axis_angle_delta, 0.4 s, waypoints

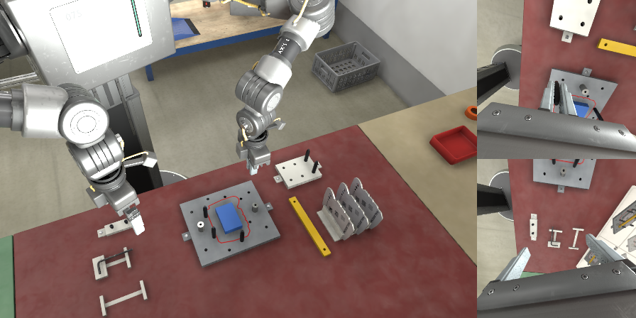R 465 -186 229, -1 0 -100, 100 6 -1, 110. L 485 175 102, 0 0 -100, 96 -28 0, 11. Camera 914 -244 911, -47 40 -79, 63 78 2

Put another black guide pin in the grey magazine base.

right position: -0.1 0.0 0.1
left position: -1.4 -8.3 -2.9; rotation: -1.00 -0.08 -0.01 0.3; gripper: 0.0
